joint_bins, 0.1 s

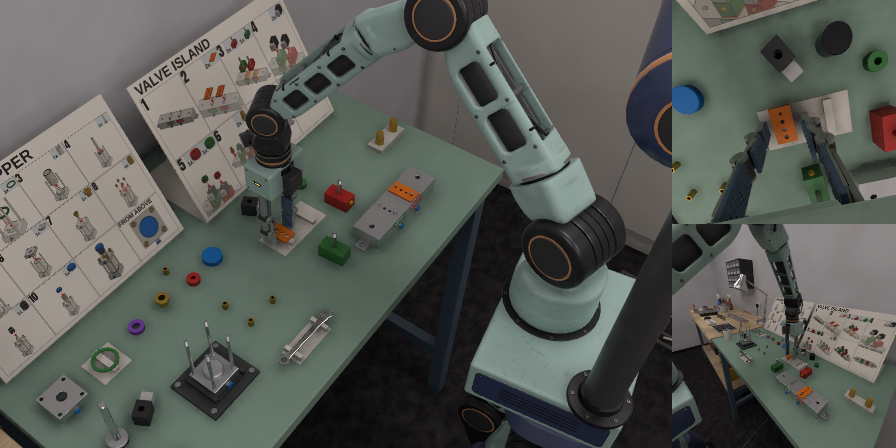R joints 22 44 25 99 -25 44 24, 544 -31 32, 0 0 -100, -14 -99 0, 44. Torso joints 430. Base. Camera 8 765 1115, 31 -59 -75, -89 -46 0

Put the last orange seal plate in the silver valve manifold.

128 128 128 128 128 128 128 43 128 128 128 128
